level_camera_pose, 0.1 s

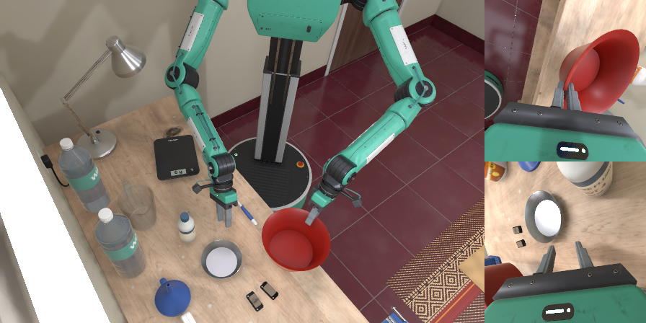R -18 1115 608, 6 86 -51, -54 46 71, 41. L 266 1037 573, -32 88 -35, -60 -48 -65, 7. Camera 1189, 3 79 62, 100 -4 0
R496779402506586449446546571041 L566759393468588465440452435007

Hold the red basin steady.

R490779397495583445452546575038 L567759393467588465440452436000
